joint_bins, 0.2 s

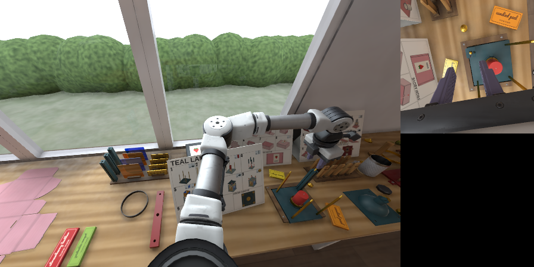R joints 12 98 84 88 86 79 -12, 556 -532 232, 2 -30 -95, -100 -4 -1, 40. Torso joints 671. Base. Head -7 39. Camera 255 -11 674, 77 -9 -63, -12 -99 0

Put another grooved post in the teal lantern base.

106 134 121 148 122 133 114 92 128 128 128 128 128 128
